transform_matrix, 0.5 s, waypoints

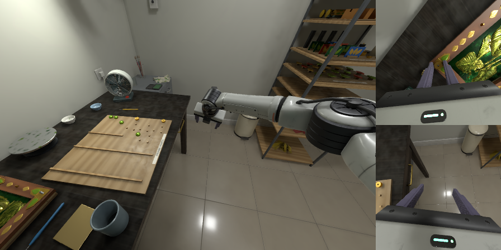R 689 -21 86, 52 0 -85, -22 -97 -14, 96. L -61 820 61, 0 0 -100, 78 -63 0, 32. Base. Camera 154 11 526, 75 10 -65, 14 -99 0
right matrix: 0.824 -0.217 0.524 0.689 -0.256 -0.967 0.003 -0.021 0.506 -0.137 -0.852 0.086; gripper: 0.096
left matrix: 0.629 0.778 -0.003 -0.061 0.778 -0.629 0.002 0.820 0.000 -0.004 -1.000 0.061; gripper: 0.032
base: 0.000 0.000 0.000

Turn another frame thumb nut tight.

right matrix: 0.823 -0.217 0.524 0.688 -0.257 -0.966 0.003 -0.021 0.506 -0.137 -0.852 0.086
left matrix: 0.560 0.829 -0.002 -0.061 0.829 -0.560 -0.001 0.820 -0.002 -0.002 -1.000 0.061; gripper: 0.000
